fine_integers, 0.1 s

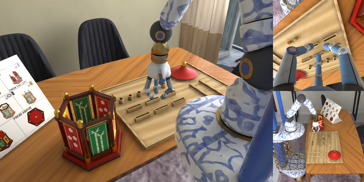R 384 67 880, 1 1 -100, 86 51 1, 31, tips 0 -24 147, 20 12 147, -21 12 146. Base. Camera -162 483 1366, 71 -42 -57, -52 -86 -1
38417,6682,88026,15568,27233,149,3130,0,-2359,14659,2030,1216,14665,-2067,1157,14637,0,0,0

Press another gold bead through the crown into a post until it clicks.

36538,2217,85490,15568,27215,73,3116,0,-2313,14659,2047,1217,14674,-2014,1188,14648,1,-9,0
